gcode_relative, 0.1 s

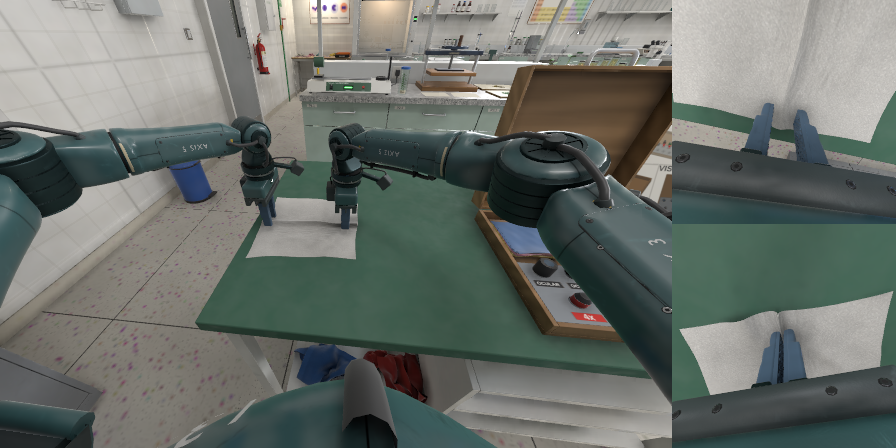R 555 28 813, 0 0 -100, -100 -5 0, 2. L 550 224 822, 0 1 -100, -100 -3 0, 25. Base. Head 6 40. Camera 113 8 1182, 76 8 -64, 10 -100 0

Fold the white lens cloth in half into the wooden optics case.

T1 G91 G1 X0.0 Y0.0 Z0.0 A0.0 B0.0 C0.0 S5.7
T2 G91 G1 X0.0 Y0.0 Z0.0 A0.0 B0.0 C0.0 S43.5
